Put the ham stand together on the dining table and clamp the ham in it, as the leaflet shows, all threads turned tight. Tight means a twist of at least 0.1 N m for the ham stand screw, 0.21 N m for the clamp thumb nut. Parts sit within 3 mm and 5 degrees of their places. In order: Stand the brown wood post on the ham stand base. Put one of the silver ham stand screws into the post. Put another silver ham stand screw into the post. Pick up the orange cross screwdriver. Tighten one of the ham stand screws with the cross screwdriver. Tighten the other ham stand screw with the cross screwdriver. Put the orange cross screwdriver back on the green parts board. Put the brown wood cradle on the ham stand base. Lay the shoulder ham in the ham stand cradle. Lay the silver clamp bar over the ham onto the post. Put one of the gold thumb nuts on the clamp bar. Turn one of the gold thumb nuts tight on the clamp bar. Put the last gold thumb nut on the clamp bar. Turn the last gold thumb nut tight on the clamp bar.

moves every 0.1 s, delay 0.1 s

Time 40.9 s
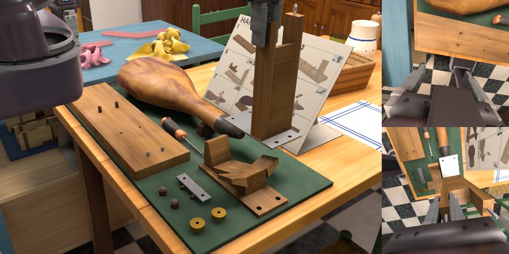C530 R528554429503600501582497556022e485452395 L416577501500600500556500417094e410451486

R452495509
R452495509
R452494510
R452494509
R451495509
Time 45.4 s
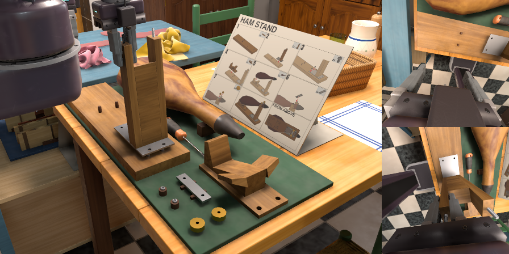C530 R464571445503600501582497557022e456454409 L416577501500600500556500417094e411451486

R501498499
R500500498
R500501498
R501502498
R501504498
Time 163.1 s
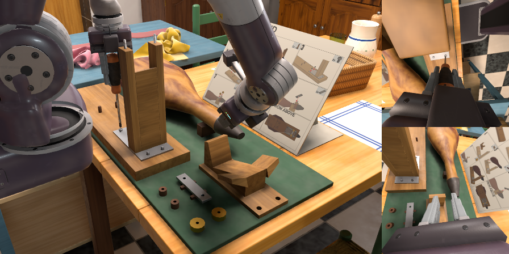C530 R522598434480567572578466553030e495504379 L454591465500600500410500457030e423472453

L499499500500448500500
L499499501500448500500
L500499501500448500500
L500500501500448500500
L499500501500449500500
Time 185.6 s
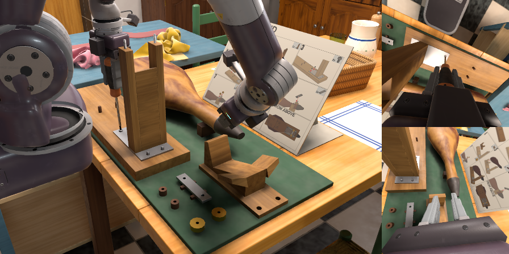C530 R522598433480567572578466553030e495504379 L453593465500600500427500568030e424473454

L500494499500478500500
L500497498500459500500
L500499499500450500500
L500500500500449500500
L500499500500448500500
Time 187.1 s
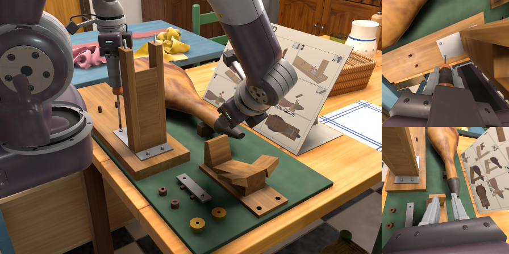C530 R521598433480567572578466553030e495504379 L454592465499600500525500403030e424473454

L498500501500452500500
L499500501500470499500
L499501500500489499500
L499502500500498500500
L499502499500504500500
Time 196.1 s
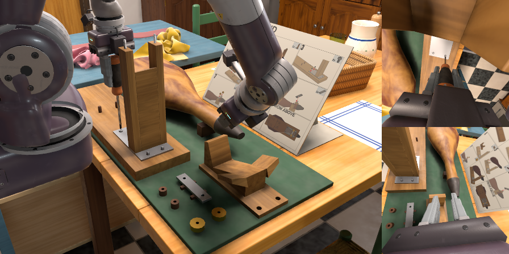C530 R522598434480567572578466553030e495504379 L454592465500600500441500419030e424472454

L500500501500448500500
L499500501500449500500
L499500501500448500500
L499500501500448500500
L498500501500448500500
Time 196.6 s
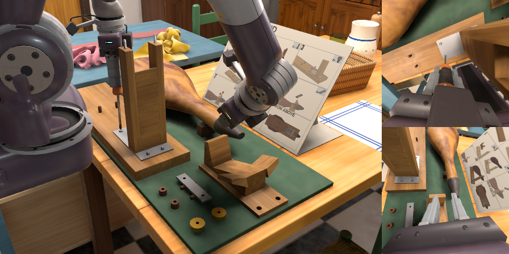C530 R521598433480567572578466553030e495504379 L454593465500600500534500406030e425473454

L498500501500451500500
L499500501500470500500
L499501500500490500500
L499502500
L499502500
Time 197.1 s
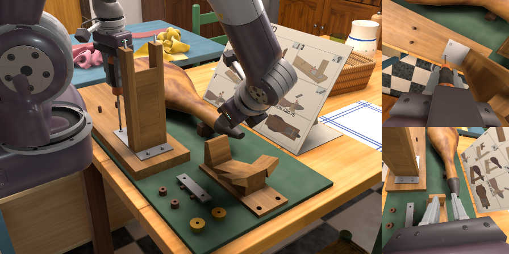C530 R521598434480567572578466553030e495504379 L454593466500600500573500432030e425473455

L499500499500500500500
hold
hold
L499500500500513500500
L499501499500527500500
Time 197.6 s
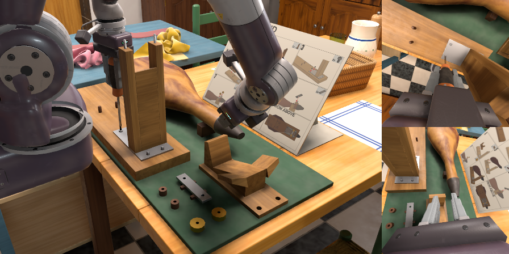C530 R521598433480567572578466553030e495504379 L454594466500600500568500426030e425473455

L499501499500531500500
L499501499500532500500
L499501499500532500500
L499501499500532500500
L499501499500532500500
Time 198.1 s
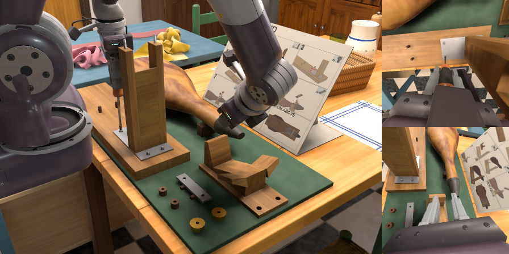C530 R522598433480567572578466553030e495504379 L454594465500600500521500402030e426473455

L499501499500533500500
L499501499500532500500
L499501499500532500500
L498501499500532500500
L498501499500533500500
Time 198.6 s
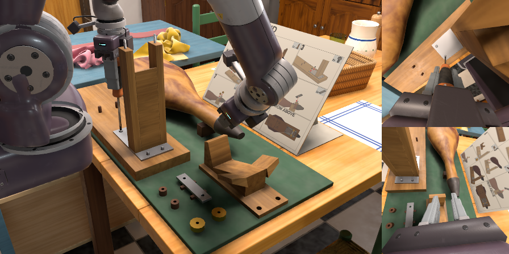C530 R522598433480567572578466553030e495504379 L454594465499600500456500410030e426473454

L498501499500532500500
L498501499500532500500
L498501499500532500500
L498501499500532499500
L498501500500533499500
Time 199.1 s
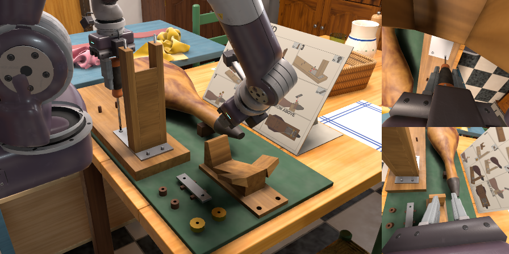C530 R521598433480567572578466553030e495504379 L454594464499600500416500446030e425473454

L498501500500532500500
L499501500500532500500
L498501500501533500500
L498501500500533499500
L498501500500531499500
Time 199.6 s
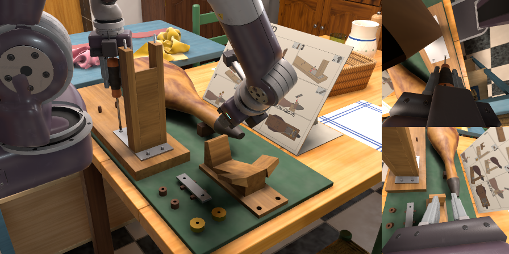C530 R522598433480567572578466553030e495504379 L453594464500600500400500503030e425473454

L500499500500490500500
hold
hold
hold
hold
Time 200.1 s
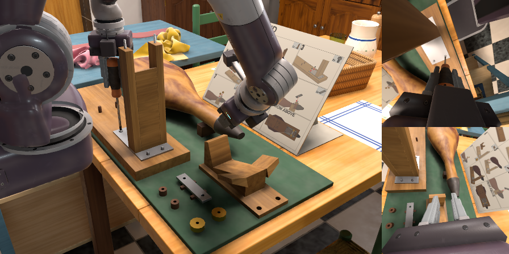C530 R522598433480567572578466553030e495504379 L453594464499600500400499500030e425473454

R499498500 L499498500
R499493500e500494500 L499493500e500494499
R499486499e500487500 L499485499e500486499
R499479499e500481500 L498478499501499500500e499480499
R499475500e499477500 L499475499e497478499
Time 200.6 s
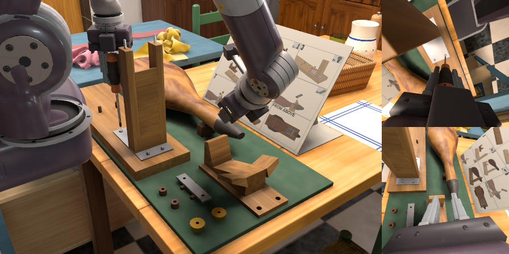C530 R522591433480567572578466553030e494499379 L453587464500600500400500499030e425468454

R499473500e499475500 L499474500500500500500e496477499
R499477500e500478500 L499477500e499478500
R499478500e500479500 L499478500e500479501
R499479500e500479500 L499479500e501479500
R499478499e500479500 L499478500e500479500
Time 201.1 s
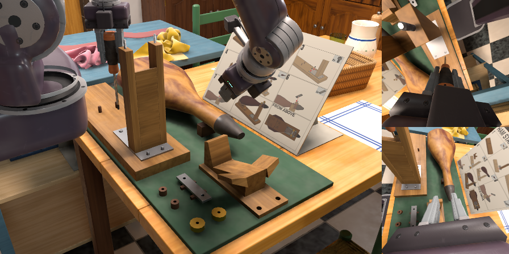C530 R522579434480567572578466553030e494486379 L453574464500600500400500500030e424456453

R498478499e500479500 L499478500e500479500
R498478500e500479500 L499478499e500479500
R499479500e501480500 L498479499e501479501
R499482500e502482501 L499482500e503481502
R499487500e503486501 L499487500e506485503
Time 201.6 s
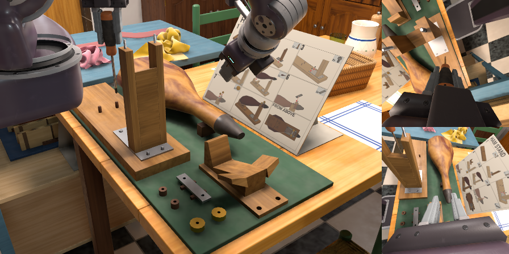C530 R521568434480567572578466553030e494475379 L453564464500600500400500500030e424444454

R499493500 L499493500
hold
hold
R499498499
hold
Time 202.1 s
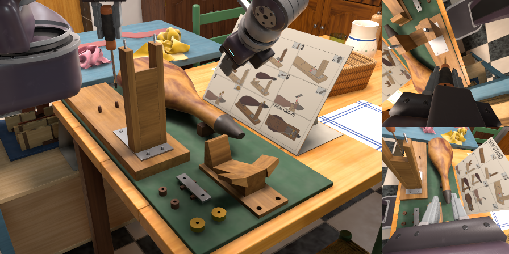C530 R522567433480567572578466553030e495473379 L453563464500600500400500500030e425442454

hold
L500499500500496500500
R498498500501501500500 L501498501500490500500
L502498503500483500500
L503497504500477500500
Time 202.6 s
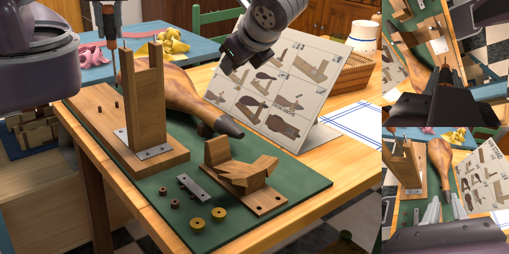C530 R521567433481566572578466552030e494473379 L454563465499600500402499481030e425442454

L506497505500470500500
L508496506500464500500
L509496507500458499500
L509496507501453499500
L509496508501451500500
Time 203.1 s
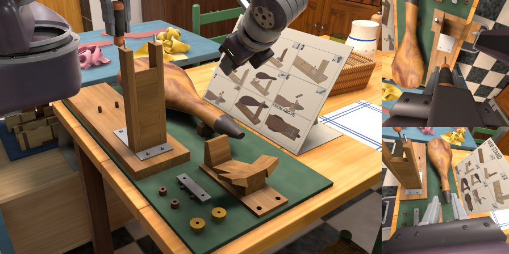C530 R521567434481566572578466552030e494473379 L459561469500600500443500418030e427443456

L510495508500451500500
L510495508500451500500
L510496508500451500500
L509496508500453499500
L508496508500456499500
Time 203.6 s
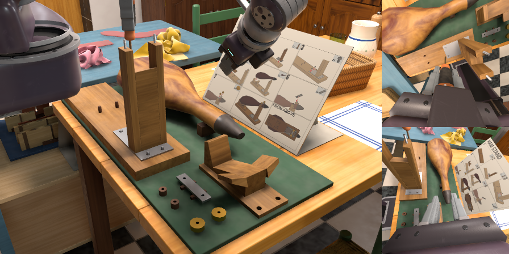C530 R521567434481566572578466552030e494473379 L465559473500600500522500402030e429444458

L507496506500461500500
L508496505500465499500
L513496502499475496500
L519495499497486493500
L525494495495497489500
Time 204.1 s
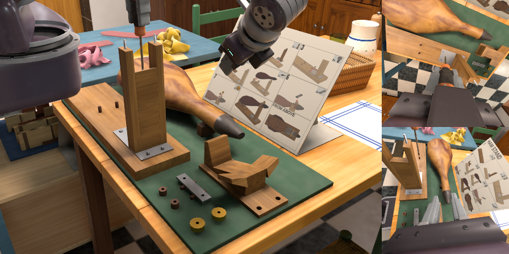C530 R521567434481566572578466552030e494473379 L472558475505600498569495428030e430444459

L530493492493504486500
L530494489493507484500
L529494487493508484500
L526495483493508484500
L522496480493507483500
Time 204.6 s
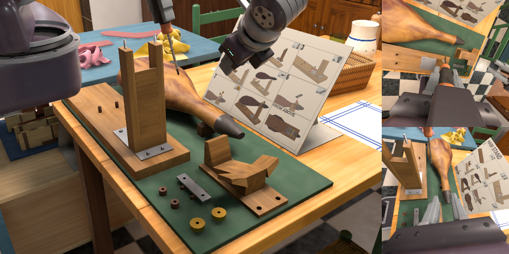C530 R521567434481566572578466552030e494473379 L488556469530594484557469424030e431447460

L519496478493507483500
L517497477493508483500
L517498476494508483500
L517498476494507484500
L516500478494506485500
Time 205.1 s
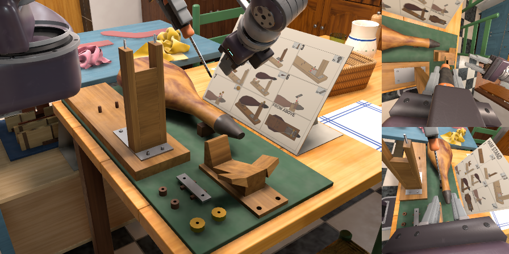C530 R521567434481566572578466552030e494473379 L498555457552579468535446423030e428455458

L516502479495506487500
L514507484497504492500
L511510489
L506507494
hold
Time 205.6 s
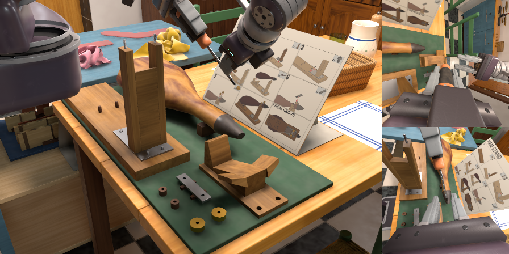C530 R522567434481566572578466552030e494473379 L506559449559571462524439425030e432462457

hold
L498499500
R498500500500500500490
R498505505
R497510511
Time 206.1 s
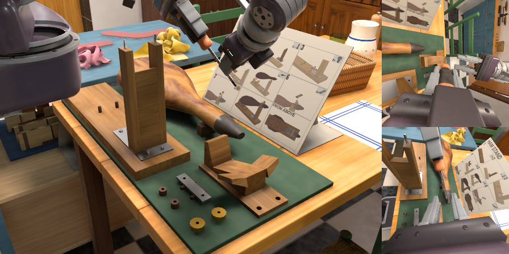C530 R521568434481566572578466552020e495474380 L505559449560571462524439425030e432462457

R496512514
R495511514
R495510512
R496508509
R497505505
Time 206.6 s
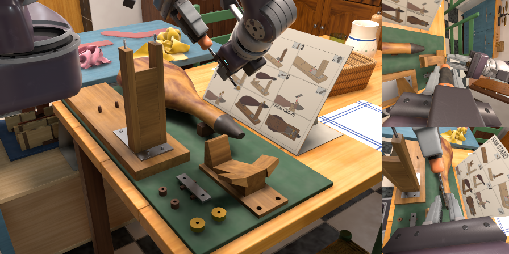C530 R519575441481566572578466552020e496479384 L505559449560571462524439425030e432462457

hold
hold
R499499500500500500480
hold
hold
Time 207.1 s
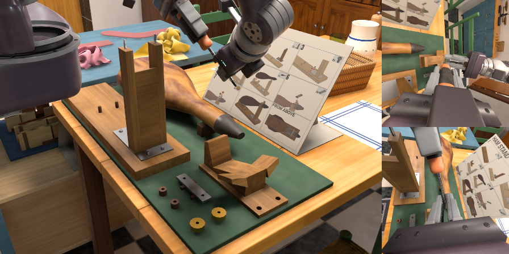C530 R519575442481566572578466552005e496479385 L506559449559571462524439424030e432462457

hold
hold
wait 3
L499499499500500500526
hold
hold
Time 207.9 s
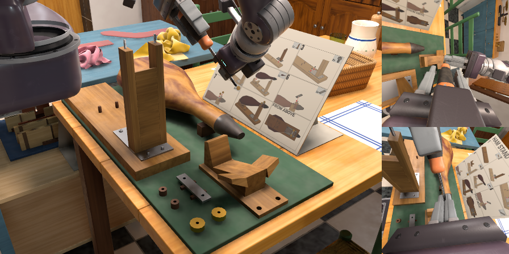C530 R519575442481566572578466552005e496479385 L506559449559571462524439425056e432462457

R498499499
L495495503
L488486507
L479477512
L472469516
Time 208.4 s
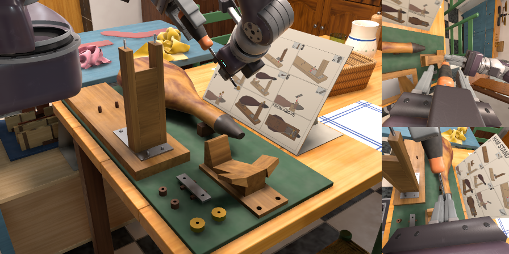C530 R519575442481566572578466552005e496479385 L501554452560571462524439425056e427458457

L470468519501499502538
L472476520501496506500
R499501500498500500500 L477487520502493510500
R499506501493501500500 L483496519503491513500
R498512502488502500500 L486502517503490514500
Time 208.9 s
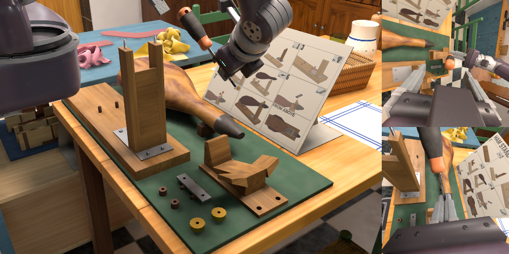C530 R519577442481571567579470554005e496479386 L487543464552580471541446426094e416447456

R496515502484502500500 L486504516504489514500
R496516501483502500500 L485503517504489514500
R496516501483503499500 L485503517504489515500
R496516501482503499500 L485503516504489515500
R496515501482502500500 L485503516504489514500
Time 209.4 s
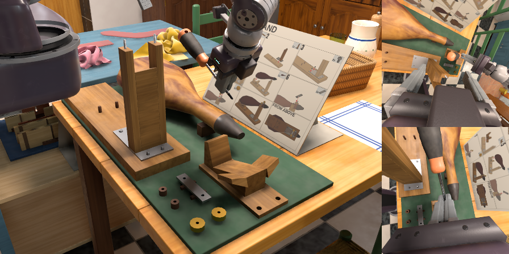C530 R517587443484590541581488557005e495477396 L480545473534593486567465435094e418441457

R495517502483502499500 L485503517504489514500
R492521504483502498500 L485502517504489515500
R487526507484502496500 L485502516504489515500
R481533510485502494500 L485502516504489514500
R477538512487501493500 L484503519504488513500
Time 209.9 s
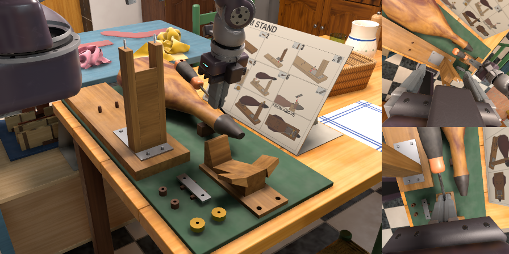C530 R512600446490598515583500556005e494483413 L473546481513599495584486447094e422440459

R476540514489500493500 L481506523504487512500
R479538512492500494500 L480510526502485509500
R485534508495500495500 L479515530501483505500
R491531505 L479518532501482503500
R495530502499501499500 L479519533501482501500
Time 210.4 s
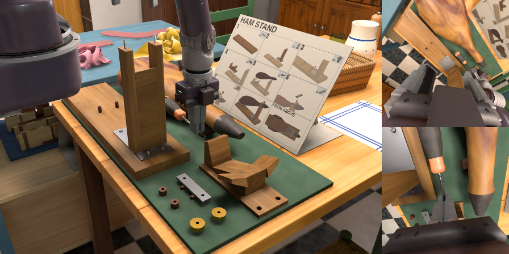C530 R503622452500600500583500556005e488500427 L462554498500600499597500477094e426444467

R497529501 L479519533501482500500
R497525500 L479519533501482500500
R498518500 L478519534501482501500
L478519534501482501500
R500500499 L479519533501482500500
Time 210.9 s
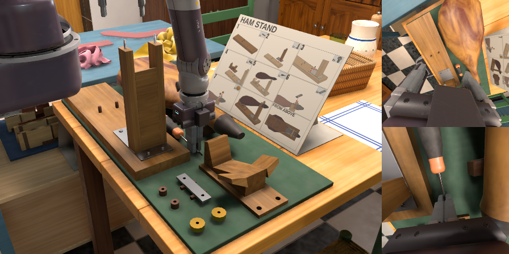C530 R502632453500600500583500555005e487511429 L451565517500600499599500510094e425451481

L480518532501482500500
L482516528501485501500
L486512522502488501500
L491507514502492500500
hold
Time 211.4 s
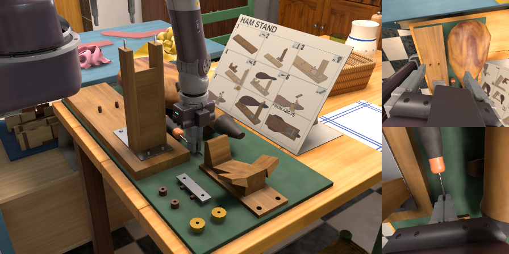C530 R502632453500600500583500555005e487511429 L443572529500600500595500531094e422458492

hold
hold
L499499499
Le505497508
R500499499
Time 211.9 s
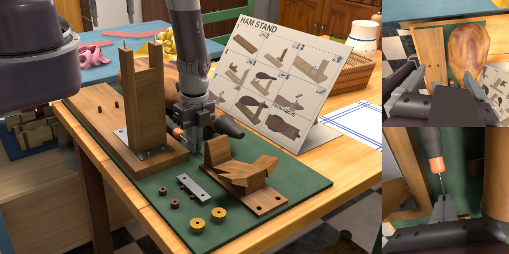C530 R502632453500600500583500555005e487511429 L443572529500600500595500532094e422458492

hold
hold
R500500499
R500502499
R500503499
R500503499
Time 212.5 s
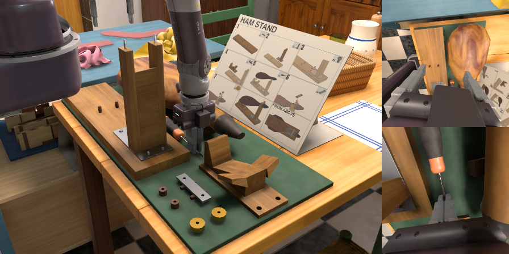C530 R502633453500600499583500555005e487512429 L443572529500600500595500532094e422458492

R500503499
R500499499
hold
hold
R499499499
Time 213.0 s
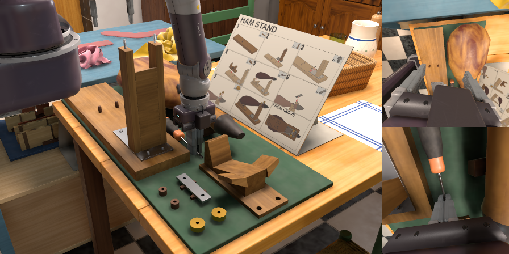C530 R502634453500600500583500555005e487513428 L443572529500600500595500532094e422458492

hold
hold
hold
R500498499500500500517
hold
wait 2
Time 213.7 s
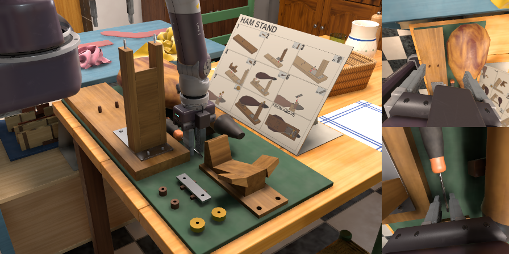C530 R502633453500600499583500555022e487513429 L443572529500600500595500532094e422458492

hold
hold
R500486498
R500473498
R504464496
R508461491
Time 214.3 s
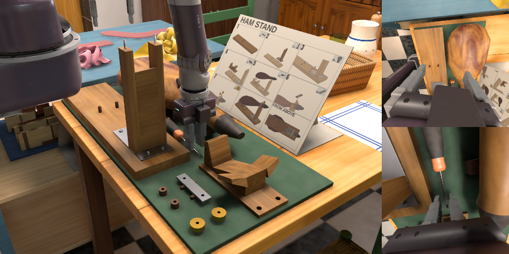C530 R503624452501600500583500555022e488503428 L443572529500600500595500532094e422458492

R516460484
R523463476500499501540
R526477467500499501540
R527493461499499500540
R526504461499499500520
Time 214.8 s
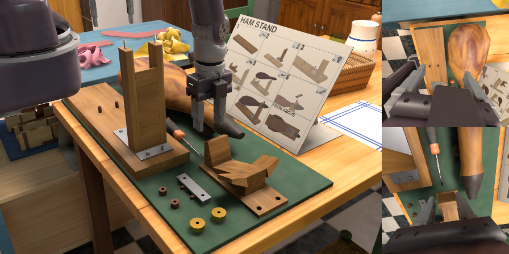C530 R513609441500600501583500556074e496489417 L443572529500600500595500532094e422458492

R522511464
R516513472
R511512480
R505507489
R501502496
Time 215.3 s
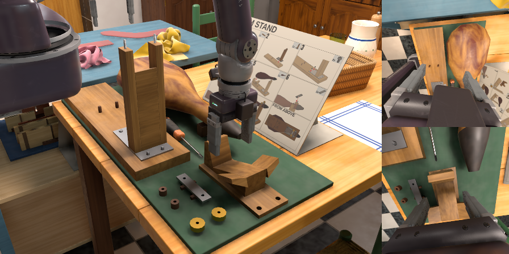C530 R523615427499600500582500557082e504493410 L443572529500600500595500532094e422458492

hold
hold
R502508496
R505518493
R504524493500501500500
